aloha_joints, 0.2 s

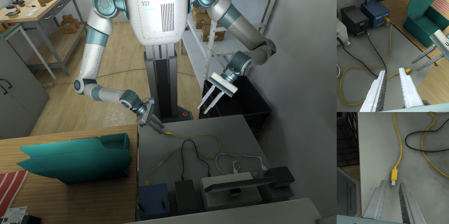R joints 20 33 -48 117 47 -71 -18, 466 -59 42, 16 51 -85, 95 -30 0, 28. L joints 25 51 -36 129 67 -64 21, 503 147 211, 29 -64 -71, -61 -70 38, 28. Torso joints 804. Base. Camera 1012 -55 788, -67 5 -74, 13 99 -5
[0.432, 0.892, -0.630, 2.257, 1.169, -1.111, 0.372, 0.22, 0.343, 0.581, -0.842, 2.038, 0.822, -1.244, -0.310, 0.22, 0.804, 0.000, 0.000, 0.000]

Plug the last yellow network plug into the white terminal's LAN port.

[0.431, 0.892, -0.630, 2.257, 1.169, -1.110, 0.372, 0.22, 0.331, 0.559, -0.858, 1.984, 0.798, -1.205, -0.336, 0.22, 0.804, 0.000, 0.000, 0.000]
